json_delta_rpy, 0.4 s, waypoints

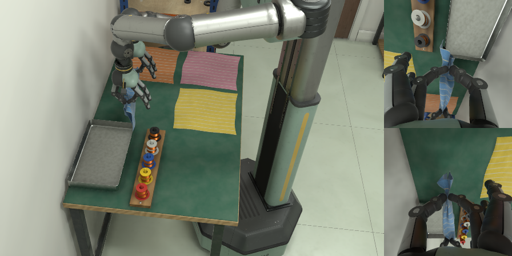R 490 -207 177, 0 0 -100, -95 31 1, 0, tips 0 -11 144, 23 78 145, 0 7 144, -23 78 145. L 551 -43 178, -1 0 -100, 95 -31 -1, 0, tips 0 11 144, 23 -78 145, 0 -6 144, -23 -78 145. Base. Camera 724 1190 1294, -23 -66 -71, -96 29 4

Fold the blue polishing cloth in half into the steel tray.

{"right": {"position": {"x": 38.8, "y": 33.1, "z": 1.8}, "rotation": {"roll": -1.3, "pitch": -3.3, "yaw": -1.0}, "thumb": {"thumb_x": 0.0, "thumb_y": 11.0, "thumb_z": -5.0}, "index": {"index_x": 0.0, "index_y": 0.4, "index_z": -0.5}, "middle": {"middle_x": 0.0, "middle_y": -13.8, "middle_z": -6.7}, "ring": {"ring_x": 0.0, "ring_y": 0.1, "ring_z": -0.3}}, "left": {"position": {"x": 41.6, "y": 31.5, "z": 2.1}, "rotation": {"roll": -1.2, "pitch": -3.3, "yaw": -1.0}, "thumb": {"thumb_x": 0.0, "thumb_y": -9.8, "thumb_z": -4.5}, "index": {"index_x": 0.0, "index_y": 0.2, "index_z": 0.1}, "middle": {"middle_x": 0.0, "middle_y": 11.5, "middle_z": -5.4}, "ring": {"ring_x": 0.0, "ring_y": 0.1, "ring_z": 0.1}}, "base": {"forward": -0.1, "left": -0.3, "turn_left": 0.0}}
